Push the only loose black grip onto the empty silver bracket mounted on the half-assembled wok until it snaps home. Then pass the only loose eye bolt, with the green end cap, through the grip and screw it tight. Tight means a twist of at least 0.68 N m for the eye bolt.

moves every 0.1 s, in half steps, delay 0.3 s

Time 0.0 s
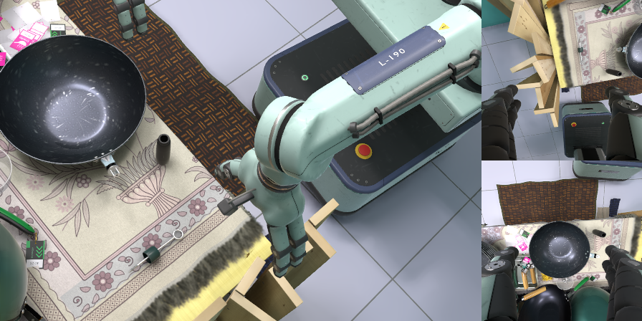C564 R470721432500600500557500418152t500408677i515590678m485590678e534622486 L537712323500600500442500582152t500592677i515409678m485409678e612623367

hold
R495514497498500502500t500504500i500497500m500497500 L497500509497500505500t500496500i500504500m500504500
R489536492497500505500t500507500i500493500m500493500 L496500523491500510500t500493500i500508500m500508500
R482562487493502505500t500510500i500490500m500490500 L492498540486500516500t500490500i500510500m500510500
R477578482491502508500t500510500i500490500m500490500 L488498553484500523500t500490500i500510500m500510500
R474588480489502510500t500509500i500490500m500490500 L486500561482500527500t500491500i500510500m500510500
R474592476489502510500t500507499i500490499m500490499 L486500565481500530500t500493500i500510500m500510500
R472592478489502510500t500506499i500490499m500490499 L486500565479500532500t500494500i500510500m500510500
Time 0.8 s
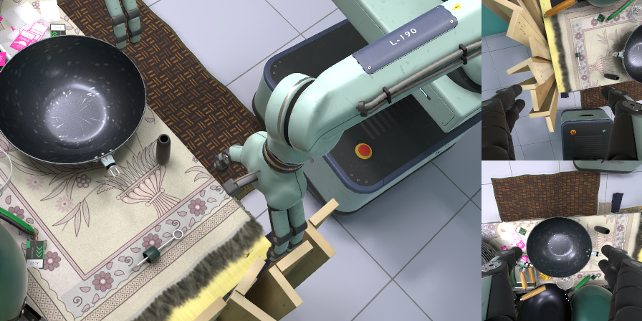C564 R467731430497600497557499418141t500417677i515581679m485581679e532625485 L536712328491599493442501582141t500583677i515419678m485419678e616617371

R472588478489500510500t500506500i500497500m500497500 L486502563479500530500t500494500i500511500m500511500
R474582480489500510500t500507500i500497500m500497500 L487506557482500527500t500493500i500511500m500511500
R479568483491502510500t500501501i500494500m500494500 L488512549485500523500t500493500i500511500m500511500
R484556486493502507500t500497500i500499500m500499500 L490516540487500518500t500492500i500511500m500511500
R484552488493502507500t500499500i500499500m500499500 L490520538486500516500t500492500i500511500m500511500
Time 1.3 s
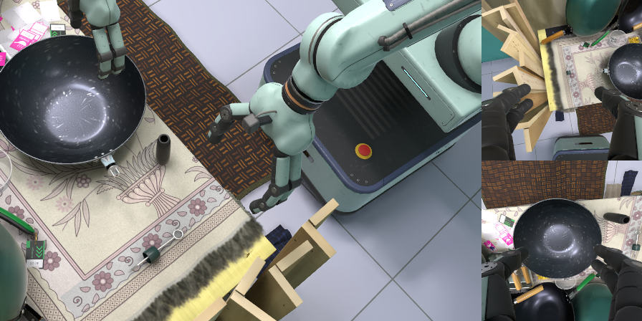C564 R459755424489599489556497417118t500429677i515569678m485569678e524637482 L531713345465590475442500582114t500571677i515435678m485435678e627604385

R484552488493500507500t500504499 L490530538488500516500t500491500i500512500m500512500
R486548488495500505500t500512501i500491501m500491501 L492538538488500516500t500491500i500510500m500510500
R486546488495502505500t500501500i500499500m500499500 L492542536488500516500t500491500i500505500m500505500
R484550488495502505500t500502500i500499500m500499500 L491544534488500516500t500491500i500503500m500503500
R484550488493500507500t500497499i500504499m500504499 L491550532488500516500t500491500
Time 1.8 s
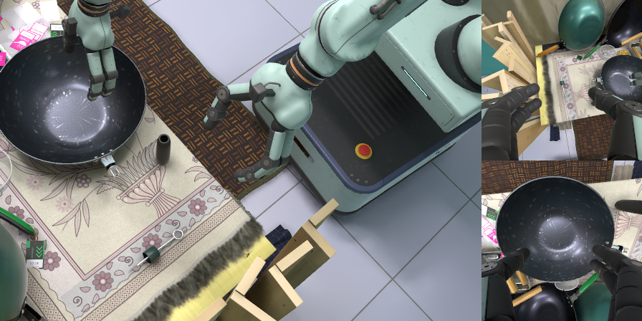C564 R455770420483597483555495417112t500432677i515565678m485565678e519647479 L528719355451580466442500582085t500559677i515452678m485452678e623602405

R486552488493500507500 L491556532488500516500t500498499i500504499m500504499e439574611
R484554488495502507500i500502500m500502500 L491558534488500516500t500500499i500501500m500501500e447578594
R482558487495502505500 L492564536486500516500t500498500e449586585
R484562486493500505500 L490568538487500518500t500493500i500503500m500503500e452594579
R482558487493500507500 L490570538487500518500t500499500i500499500m500499500e455598570
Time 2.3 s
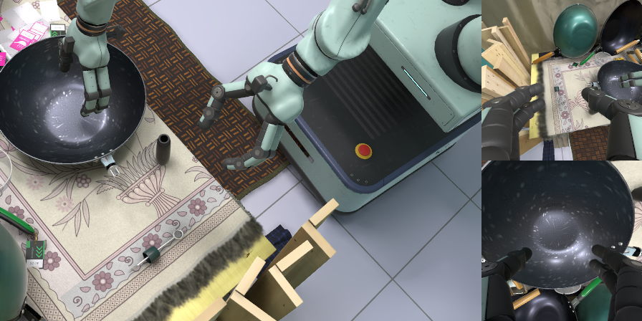C564 R450784417479595478555493417109t500433676i515565678m485565678e515657477 L526732364440568458442499582069t500549677i515457678m485457678e607616437

R486548486495502507500 L490574540487500520500t500499500i500499500m500499500e459600561
R488540490495502505500 L491576542485500521500e464604553
R493528495 L489580542485500521500t500499500e466608542
R498510498498500502500 L489580544485500523500e472610539
L489584544485500523500e472614527
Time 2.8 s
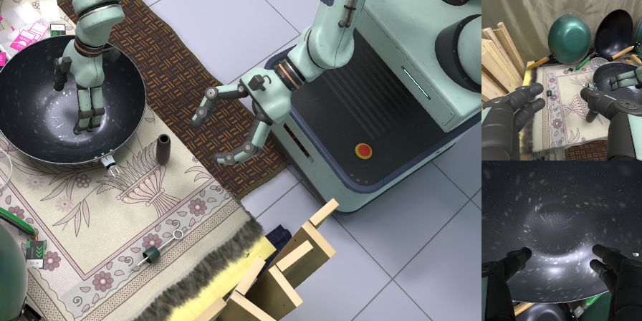C564 R446798413474593474554492416110t500433676i515565678m485565678e512671474 L523750375430552451443500582066t500546677i515457678m485457678e594640457

R500498500 L489588546484500523500e474616516
L488592549484500525500e474620502
L488594551484500525500e476624490
Re500500500 L486594551484500525500e477624473
L488592549484500525500e479626461
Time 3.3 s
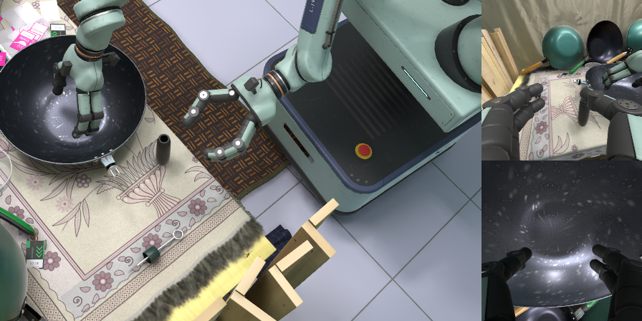C564 R445801413473592473554491417110t500433676i515565678m485565678e512674473 L519772387422529445443500582066t500545677i515457678m485457678e587670465

L489582542485500523500e487614458
L491562534488502516500e497594468
L493540521492502511500e506564485
L496518511
hold
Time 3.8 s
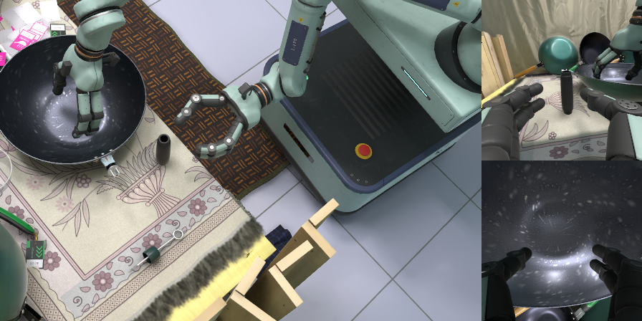C564 R445801413473592473554491416110t500433676i515565678m485565678e512674473 L516795399419504442442500581066t500545677i515457678m485457678e581703458

hold
hold
R498512498 L482504489t500497500i500503500m500503500
R498526498 L464510476t500496500
R498534498 L456510469t500486497i500510498m500510498
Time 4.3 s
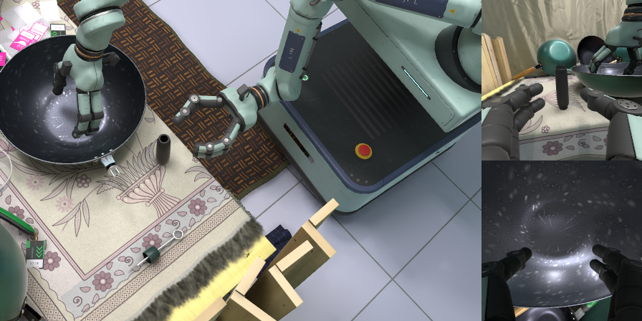C564 R445801413473592473554491417110t500433676i515565678m485565678e512674473 L515799402418500442442500582066t500545677i515457678m485457678e582712456

R498532498 L456506469t500498500i500502500m500502500
R498524498 L459502470t500498500i500503500m500503500
R500520500 L466500475t500498501i500503501m500503501
R498514500 L480498487
R500514502 Lt500496500i500505500m500505500
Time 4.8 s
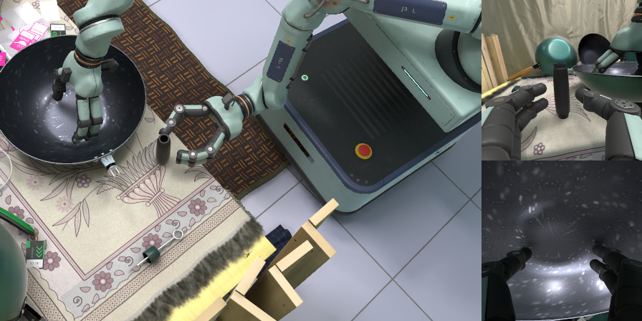C564 R445808413473592473554491417110t500433676i515565678m485565678e511680473 L505801395418499442442500582052t500537676i515463678m485463678e580714449

R502514502 Lt500496500i500505500m500505500
Lt500496500i500505500m500505500
Rt500499501 Lt500496500i500505500m500505500
Lt500496500i500505500m500505500
Rt500498501 Lt500496501i500505500m500505500
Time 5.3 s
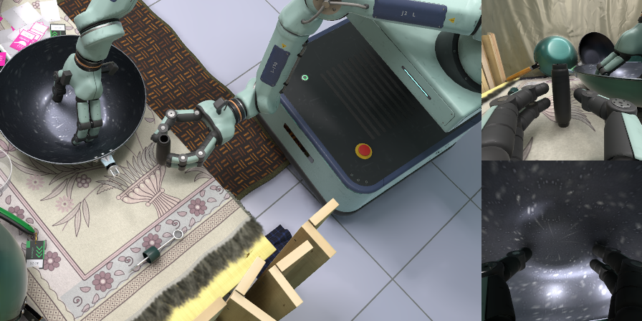C564 R444809413472592473554492416109t500434676i515565678m485565678e511682472 L502800392418500442442500582042t500532676i515468678m485469678e579715446

Lt500496501i500505500m500505500
Lt500496500i500505500m500505500
Rt500498500i500501500 Lt500494500i500505500m500505500
Lt500497499i500502499m500502499
Lt500486495i500510497m500510497
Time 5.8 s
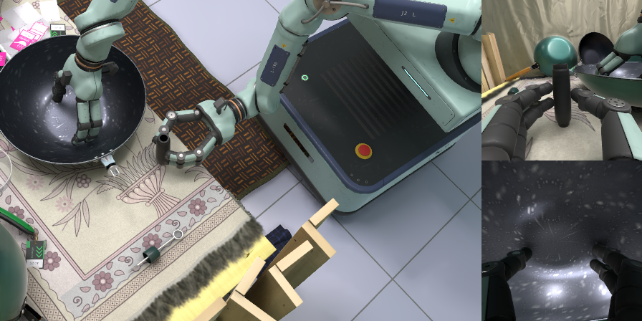C564 R444809413472592474554493416109t500434677i515565678m485565678e511682471 L502800392418500442442500582029t500527677i515476678m485475678e579715446

Rt500498500 Lt500475489i500518493m500518493
Lt500470486i500522491m500523491
Rt500497500 L500498498502500500500i500522491
L497480492509498503500i500523491m500523491
L493462485515496506500
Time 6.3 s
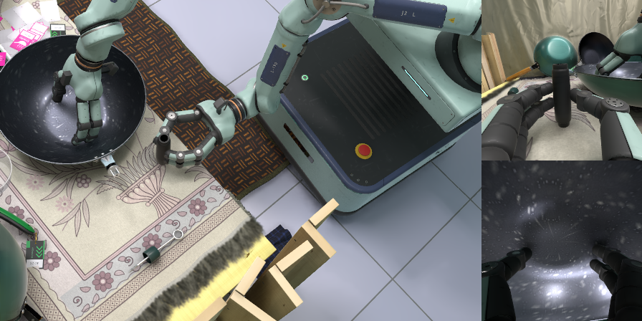C564 R444809413472592474554493416109t500434677i515565678m485565678e511682471 L502800392418500442442500582024t500524676i515478678m485477678e579715446

L490450477522494509500
L489452469528492512500
L486464464531490513500
L488480462533488513500
Ri500502500 L488490462534490513500
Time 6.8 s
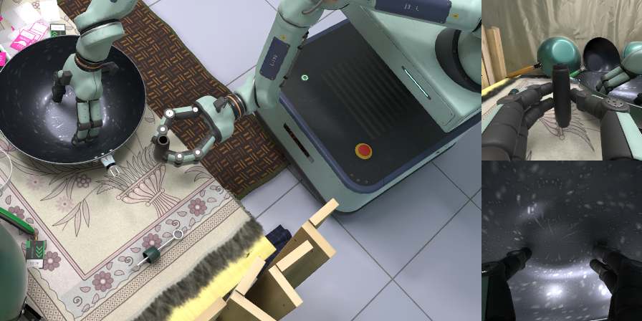C564 R444809413472592474554493416110t500433677i515565678m485565678e511682471 L501792389420503440440487579024t500524676i515478678m485477678e576706445

L489494459534490513500
L489494459533490513500
L487494460533490513500
L487494460534492513500
L487494460534492513500
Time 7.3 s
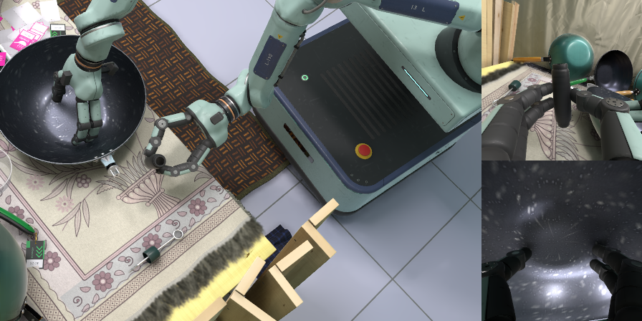C564 R444809413472592474554493416110t500433677i515565678m485565678e511682471 L498788378425513435437456564024t500524676i515478678m485477678e572694436

L489492459534490513500
Rt500497499 L489492459534490513500
L489494459534492513500
L489494459534492513500
R504514501t500498500 L489494459534490513500
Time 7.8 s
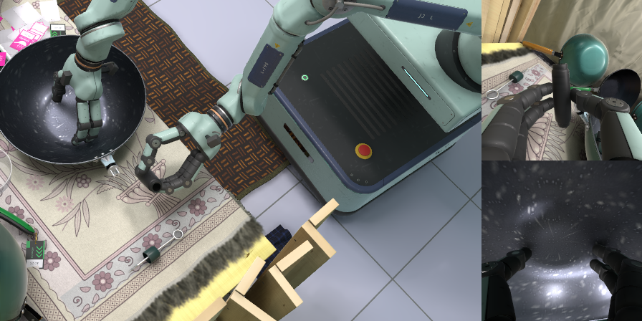C564 R444809413472592474554493416110t500433677i515565678m485565678e511682471 L494786367428524435439432541024t500524676i515478678m485477678e570686423

L487494460534490513500
L488494462533492513500e509474421
L487496468530492511500e514480411
Rt500498501i500502501 L480506491521494507500e511500429
L476514514511498504500e506514461
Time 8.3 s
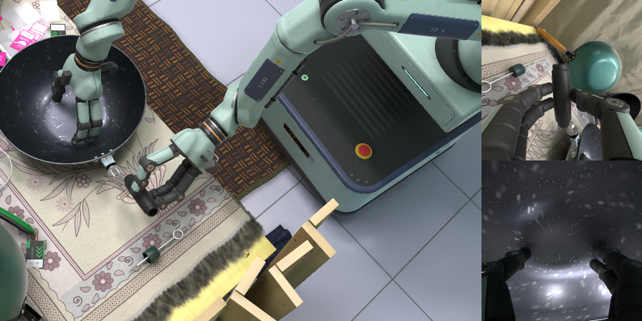C564 R444809413472592473555492417111t500432676i515565678m485565678e511682472 L491785357430536438447416511024t500524676i515478678m485477678e571677407

L485512517e501516484
hold
Rt500498500
Ri500503500
hold
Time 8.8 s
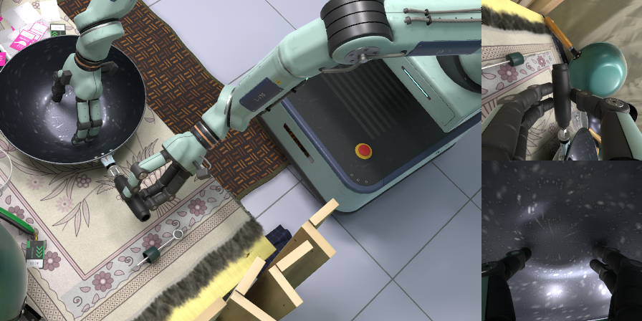C564 R444809413472592473555492417110t500433677i515565679m485565678e511682472 L487786356431540440451413498024t500524676i515478678m485477678e573678393

Ri500503499
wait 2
R504520501 L495504509502500500500
R504524501t500499500 L490508516
R504530501 L488508516
R504534501 L492508511
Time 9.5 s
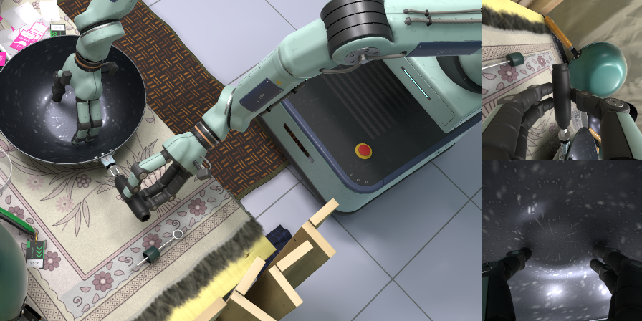C564 R444809413472592474554493416110t500433677i515566678m485565678e511682471 L487786356430540441451413498024t500524676i515478678m485477678e573678392

L492506511
Ri500501501 L491506510
Rt500498501 L495504505
L498504502
hold
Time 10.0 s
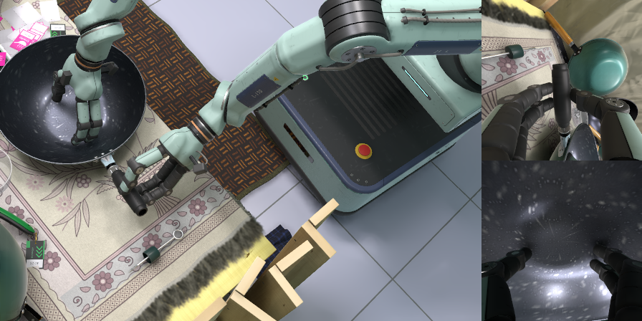C564 R444809413471592474554493416110t500434676i515567677m485565678e511683471 L485788360430541441451413497024t500524676i515478678m485477678e572680395

Rt500497501
Ri500500502
hold
Rt500498500 L498504498
hold
L498504498
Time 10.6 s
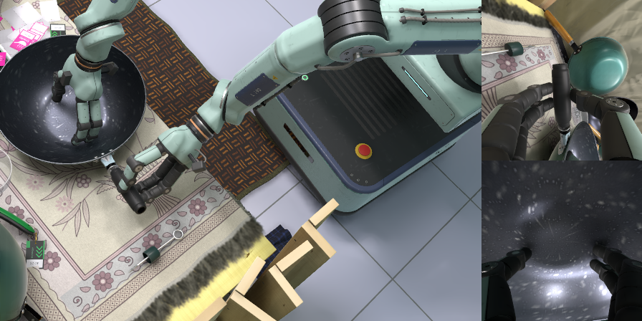C564 R444809413472592474554493416111t500433677i515566678m485565678e511683471 L485788361430541441451413497024t500524676i515478678m485477678e572680395

hold
hold
L497504505
L493506509
R506536499 L490508512
R508536497 L490508512
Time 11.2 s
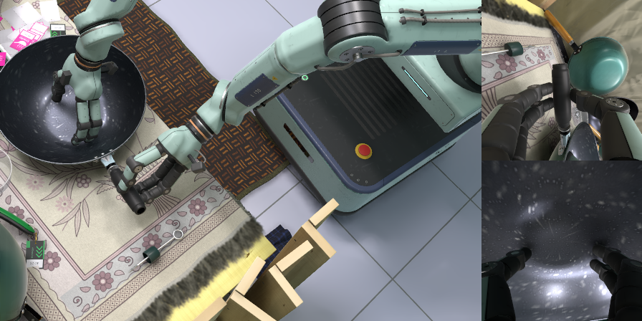C564 R444809413472592473555493417110t500433677i515566678m485565678e511683472 L485788360430541441451413497024t500524676i515478678m485477678e572681395

R511536492 L490508514502502500500
R511536490 L489508518
R513536490 L487510522
R513538490t500503501i500506500 L484512527
R513540490t500505501i500508500 L483514531
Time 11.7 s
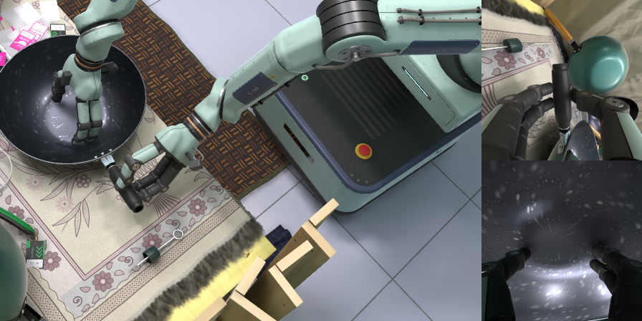C564 R444809412472592473555492417112t500431676i515564678m485565678e511683472 L483789362431541440451413497024t500524676i515478678m485477677e572682396

R513542490t500508501i500510500 L479514534
Rt500510501i500512500 L480514536
R514542490t500511502i500515501 L482516535502504500500
Rt500511502i500518501
Rt500512501i500521500
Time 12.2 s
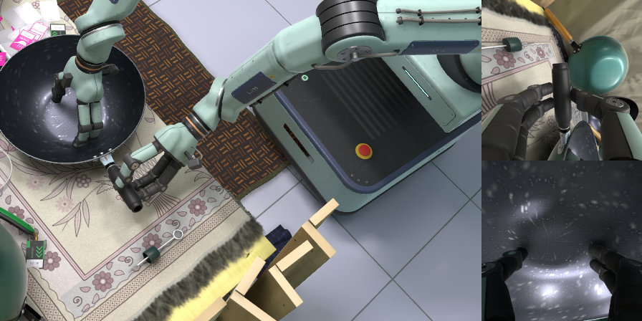C564 R445809411472592472555492417113t500426676i515557677m485565678e511683471 L483789362431540440452412497024t500524676i515478678m485478677e572683397

Ri500524500
R518544489t500511501i500527499
R520544487i500529499
Ri500532498
Ri500534498 L490514526
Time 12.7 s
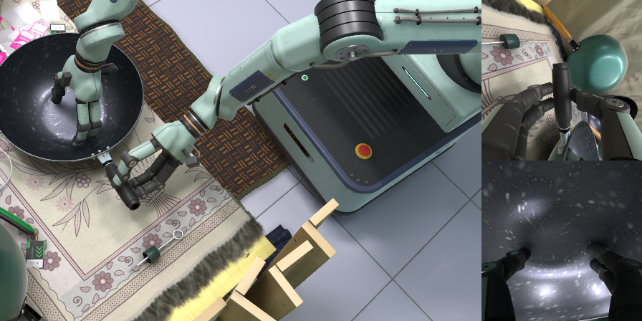C564 R444809411472592472555492417105t500432676i515554678m485565678e511683472 L481789363431539440452412498024t500524676i515478678m485478677e571684398

R522544484i500537497 L492514524
Ri500538496
Rt500504501i500541495
Ri500542494
Rt500502500i500543493
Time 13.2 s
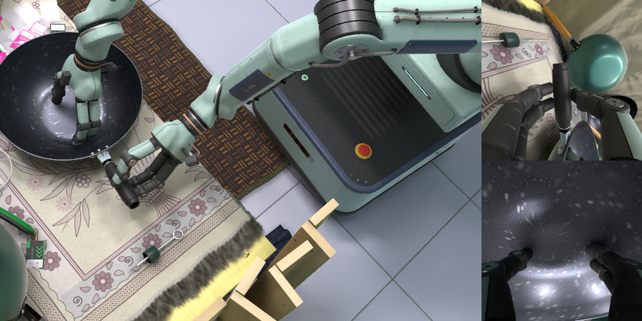C564 R444809412472592472555491417101t500436677i515553678m485565678e511684472 L481789364431540440452412497024t500524676i515478678m485478677e571684398

Rt500501500i500545492
Rt500499500i500546491
Ri500548490
Rt500497500i500549489
Rt500496500i500550488
Rt500495500i500551488
Rt500495500i500550488
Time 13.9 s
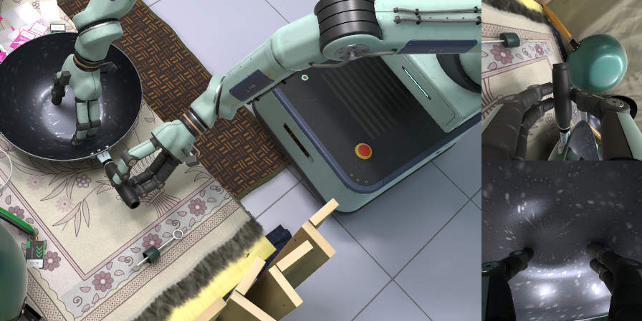C564 R443809412472592472555491417101t500437677i515554678m485565678e511684473 L481789364431540440452412497024t500524676i515478677m485478677e571684398

Rt500494500
R522546486t500493500i500548488
Ri500546489
Rt500494500 L491514522
R520546489i500542490 L495512517
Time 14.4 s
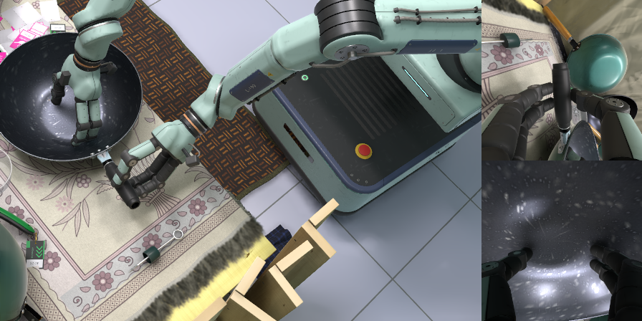C564 R444809411473592471555490417107t500434677i515562676m485565678e511684473 L481789364431540440452412497024t500524676i515478677m485478677e571684398

R517544493i500541491 L498510511
R514542498t500495499i500540491 L501506504
R512540502i500536492 L504504497
R511538502t500496499i500531492 L505500491
R509536505t500499500i500513498 L506498487
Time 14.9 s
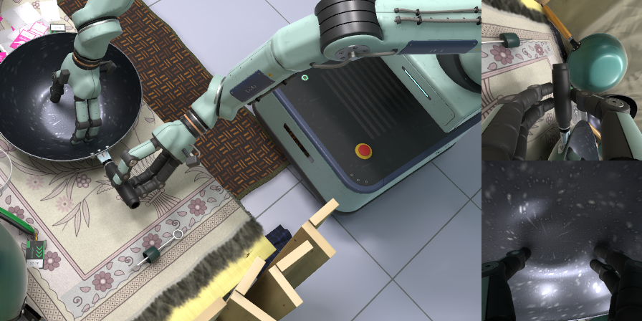C564 R443809412473592471555490417113t500432677i515569676m485565678e510684474 L482789364430540441452412497024t500524676i515478677m485478677e571683398

Rt500506500i500488503m500496500 L507498483
R509534505t500512501i500476505m500491501 L507496483
Rt500521500i500467505m500484500 L505496483
Rt500526500i500471503m500482500
R512530498t500496501i500501500m500509500 L496504503
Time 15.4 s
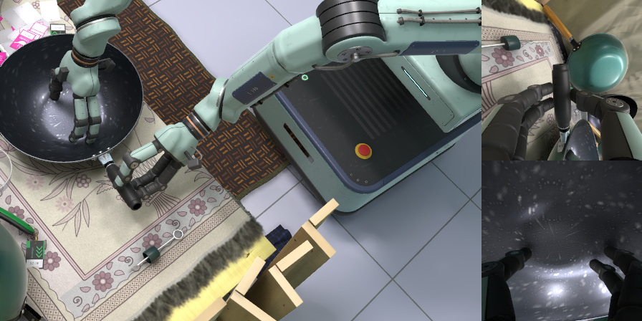C564 R442809414473592472555491417118t500433676i515584674m485564678e510683475 L483788362430541441452413497024t500524676i515478677m485477678e572681396

Rt500488501i500509500m500515500
Rt500481500i500513499 L498504502
Rt500482499i500508499
Rt500485498i500509499
Rt500488499i500509500
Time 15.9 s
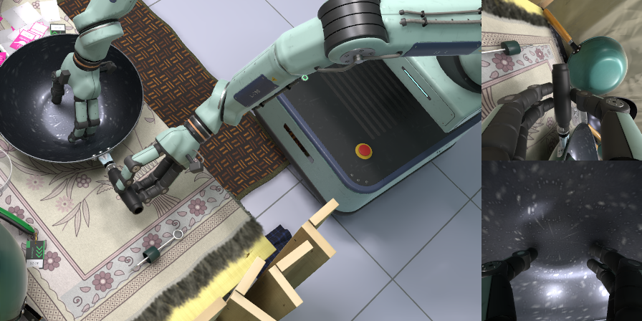C564 R442809413471592474555494417097t500442677i515560679m485562679e511683471 L484788360430541441452412497024t500524676i515478678m485477678e572681394

Ri500509500
Rt500495500i500509499 L500502498
Rt500498500i500510499 L505500491
Rt500499500 L508498487
Rt500501501 L506498487
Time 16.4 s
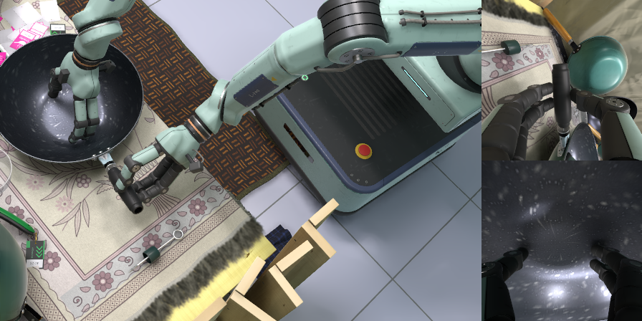C564 R442810414471592474555494416115t500427676i515563678m485565678e511683472 L483788361430541441452413497024t500524676i515478678m485477678e572681394

Rt500502501i500511499 L504498489
Rt500503501
R511528502t500503501
Rt500504501i500511499
Rt500504501
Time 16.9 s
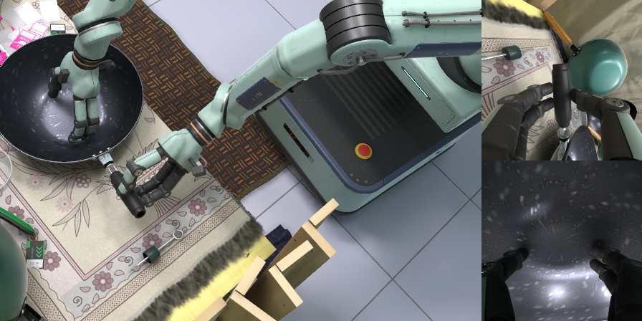C564 R442810414470592474555494416114t500428676i515564678m485565678e511683472 L485787358430541441452413497024t500524676i515478678m485477678e573679393

Rt500504501
Rt500505501
hold
Rt500506502i500509500
R514528498 L498504502
R517528493t500506502 L495506509
R519530491t500506501 L494508513500502498500
R518532489t500507501 L494508513
